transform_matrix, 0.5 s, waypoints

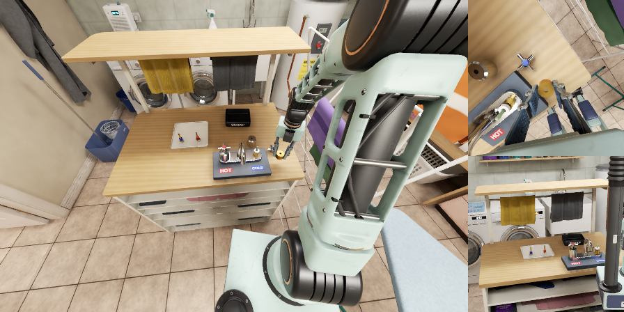R 462 -1 80, 0 0 -100, -20 -98 0, 34. Camera -7 146 645, 60 9 -80, 15 -99 0
matrix: 0.981 -0.195 0.000 0.462 -0.195 -0.981 0.001 -0.001 0.000 -0.001 -1.000 0.080; gripper: 0.034

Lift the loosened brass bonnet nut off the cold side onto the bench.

matrix: 0.861 -0.508 -0.001 0.463 -0.508 -0.861 -0.005 -0.015 0.002 0.005 -1.000 0.028; gripper: 0.026
